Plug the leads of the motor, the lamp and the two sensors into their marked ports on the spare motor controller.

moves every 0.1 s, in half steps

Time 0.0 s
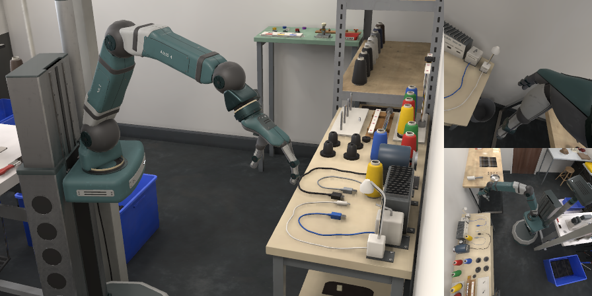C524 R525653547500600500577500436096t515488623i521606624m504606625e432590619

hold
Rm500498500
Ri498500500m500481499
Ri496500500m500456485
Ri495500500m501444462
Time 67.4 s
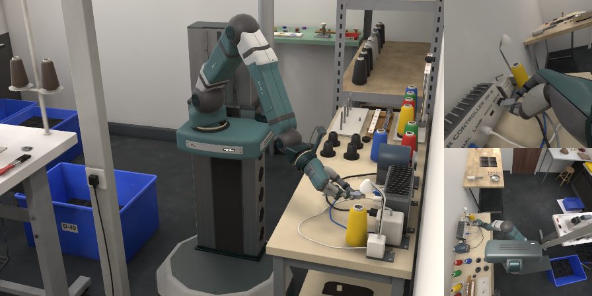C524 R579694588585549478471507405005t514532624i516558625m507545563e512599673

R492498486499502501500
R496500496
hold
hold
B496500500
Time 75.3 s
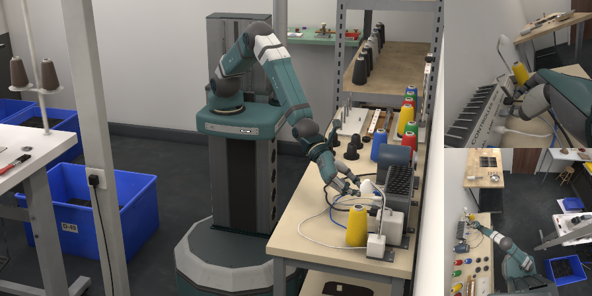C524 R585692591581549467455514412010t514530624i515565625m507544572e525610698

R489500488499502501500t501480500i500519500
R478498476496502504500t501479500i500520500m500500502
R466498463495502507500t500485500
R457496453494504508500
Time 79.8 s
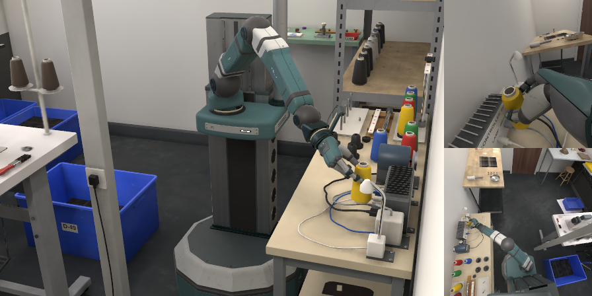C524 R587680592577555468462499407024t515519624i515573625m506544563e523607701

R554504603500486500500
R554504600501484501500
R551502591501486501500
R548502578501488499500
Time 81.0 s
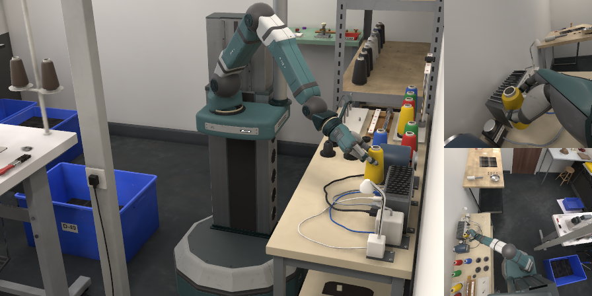C524 R602683619581555480476499403025t515519624i515573625m506545563e527599713

R499550501
R499552501
R500544500
R500534500
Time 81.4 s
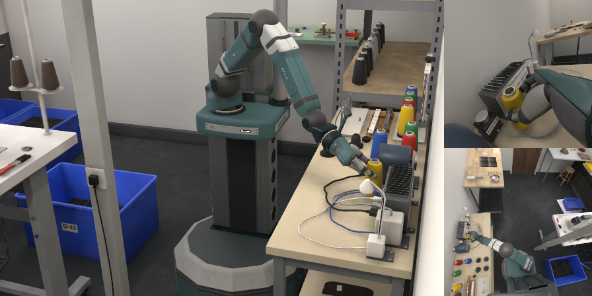C524 R602693619581555480476500403025t515519624i515573625m506545563e530603709

R500516500
hold
hold
Rt501509499i501491499
Rt499500500i500499500
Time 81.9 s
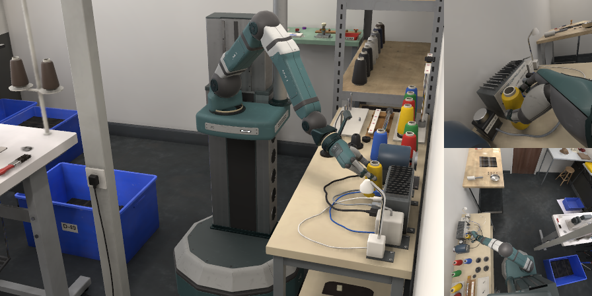C524 R602694619581555480476499403025t516519624i516574625m506545563e530604708

Rt500498500i500502500
Rt500496500i500504500
Rt500491500i500508500m500499503
Ri500509500m500500506
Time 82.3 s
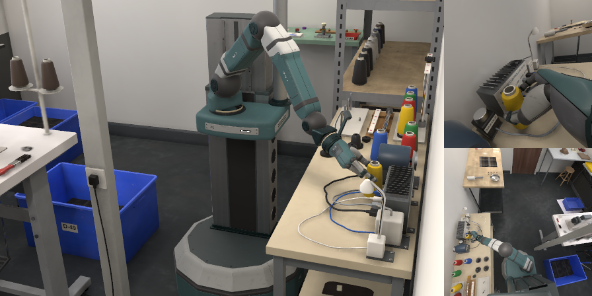C524 R602695620581555480476500403031t516515624i516578625m506544564e530604708

Rt500495500i500505500m500498507
Rm500500506
Rm500500505
hold
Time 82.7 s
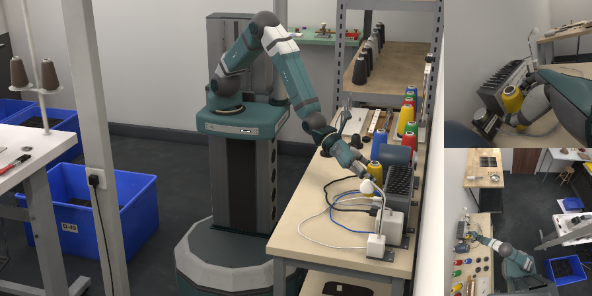C524 R602695620581555480476500403039t516510624i516584625m506543572e530604708

Rm500500503
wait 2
R500498500
R493496501
R480492505500502500500
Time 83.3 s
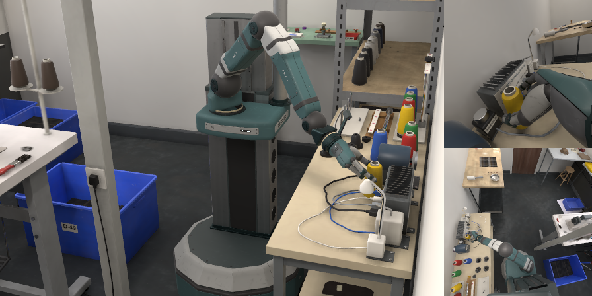C524 R602694619581555480476500403039t516510624i516584625m506543574e530604708

R463488510500504500500
R449484512500506500500
R440474515500508500500
R434464514500508500500
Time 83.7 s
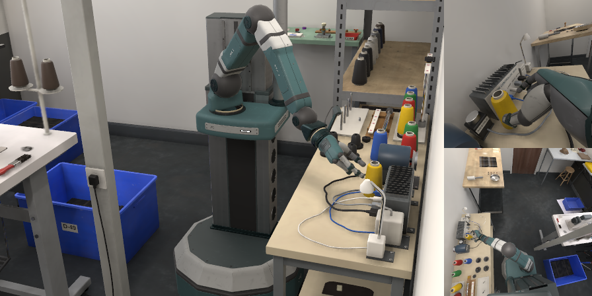C524 R592691622580555476472499404039t516510624i516584625m506543574e525599712

R430454513500510500500
R430446510501510501500
R433444510501510501500
R440446509500510500500
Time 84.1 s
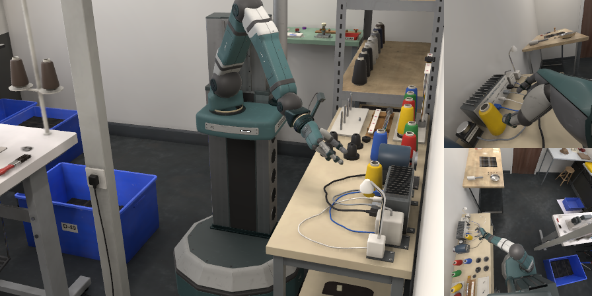C524 R577680624578555471466500406038t516510624i516584625m506543574e516591721

R452458507500508500500
R466472504500506500500
R480484502
hold
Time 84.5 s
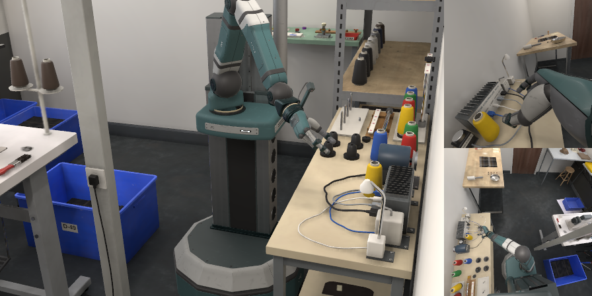C524 R570674625577555468461500408038t516510624i516584625m506543574e511587727

R499498499
hold
hold
hold
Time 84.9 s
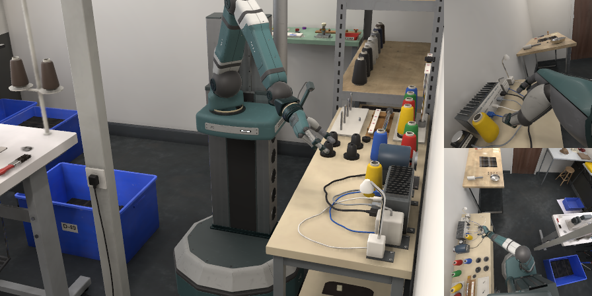C524 R569673625577555467461500408038t516510624i516584625m506543574e511587727

hold
hold
hold
hold
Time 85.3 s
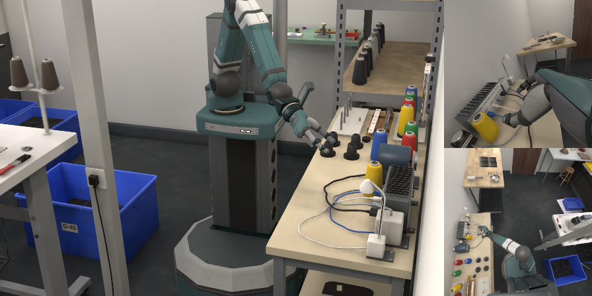C524 R569673625577555467461500408038t516510624i516584625m506543574e511587727

done
